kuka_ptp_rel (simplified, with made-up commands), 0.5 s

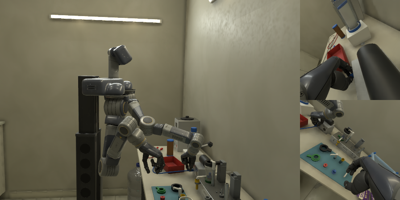R joints 107 13 -43 130 51 -115 -40, 269 -370 194, 1 0 -100, 99 16 1, 23, tips 15 28 124, 24 66 126, 7 66 125, -10 40 66, -21 40 59. L joints -52 64 76 34 -94 -97 130, 499 30 49, 5 1 -100, 34 -94 1, 3, tips 12 -44 121, 24 -63 128, 6 -62 127, -10 -43 56, -22 -42 51. Torso joints 595. Base. Camera 274 -1431 622, -2 99 -10, 100 3 2

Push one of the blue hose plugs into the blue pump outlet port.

R: PTP_REL {A1 0.05, A2 0.00, A3 0.04, A4 0.05, A5 0.07, A6 -0.06, A7 0.00}
R: GRIP(22.8)
L: PTP_REL {A1 -0.13, A2 -0.02, A3 0.02, A4 0.22, A5 0.01, A6 0.00, A7 -0.10}
L: GRIP(0.0)
L: SET_thumb({thumb_x -4.8, thumb_y 21.4, thumb_z 18.6})
L: SET_index({index_x 3.0, index_y -11.9, index_z 8.5})
L: SET_middle({middle_x 0.9, middle_y -11.5, middle_z 9.2})
L: SET_ring({ring_x 0.2, ring_y 0.3, ring_z 2.4})
L: SET_little({little_x 0.4, little_y -0.3, little_z 1.0})
